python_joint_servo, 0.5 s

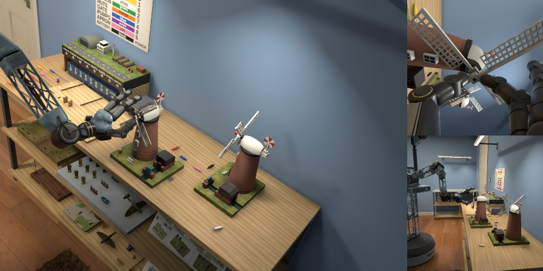R joints 3 68 -34 77 -36 -74 37, 1049 -207 248, 93 37 -5, -1 17 98, 19, tips 0 -23 175, 30 97 176, 0 19 176, -30 95 176. Torso joints 578. Base. Camera 727 -1402 1106, 39 71 -58, 92 -36 18
arm.servo_j([0.058, 1.193, -0.586, 1.339, -0.626, -1.296, 0.654])
arm.gripper.move(0.019)
arm.move_thumb(0.000, -0.023, 0.175)
arm.move_index(0.030, 0.097, 0.176)
arm.move_middle(0.000, 0.019, 0.176)
arm.move_ring(-0.030, 0.095, 0.176)
torso.move(0.578)
base.move(0.000, 0.000, 0.000)

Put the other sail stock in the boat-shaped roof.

arm.servo_j([0.056, 1.201, -0.577, 1.327, -0.608, -1.290, 0.642])
arm.gripper.move(0.003)
arm.move_thumb(0.000, -0.011, 0.170)
arm.move_middle(0.000, 0.000, 0.168)
